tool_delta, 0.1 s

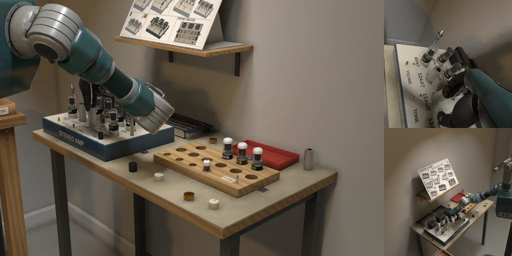R -336 427 1565, 0 100 0, 3 0 100, 37, tips 15 21 124, 24 73 125, 6 72 125, -10 40 66, -22 39 59. Base. Camera 1361, 0 31 95, 100 -1 0

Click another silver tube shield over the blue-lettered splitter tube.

R500499506500500500501t500500500i500501500m500500500r500500500l501500500
